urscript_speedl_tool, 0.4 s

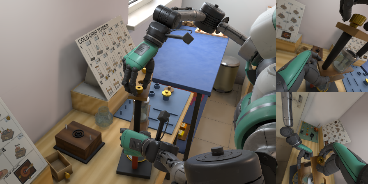R 21 406 637, -1 100 1, -76 1 -65, 29, tips 15 24 124, 24 69 125, 7 69 126, -10 39 65, -21 39 59. L 19 582 632, 13 53 84, 99 0 -16, 35, tips 16 -11 125, 16 -77 125, 6 -45 62, -10 -43 56, -22 -42 51. Base. Camera 1565, 2 55 83, 100 -4 0

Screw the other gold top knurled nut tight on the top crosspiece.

speedl(in_tool([-0.001, 0.003, 0.000, -0.01, 0.01, -1.82]), a=5) # right
rq_move(176) # right
set_thumb([0.000, 0.000, 0.000]) # right
set_index([0.000, 0.000, 0.000]) # right
set_middle([0.000, 0.000, 0.000]) # right
set_ring([0.000, 0.002, 0.000]) # right
set_little([0.000, 0.000, 0.000]) # right
speedl(in_tool([0.000, 0.000, 0.000, 0.00, 0.00, 0.00]), a=5) # left
rq_move(202) # left
set_thumb([0.000, 0.000, 0.000]) # left
set_index([0.000, 0.000, 0.000]) # left
set_middle([0.000, 0.000, 0.000]) # left
set_ring([0.000, 0.000, 0.000]) # left
set_little([0.000, 0.000, 0.000]) # left
set_base([0.000, 0.000, 0.000])
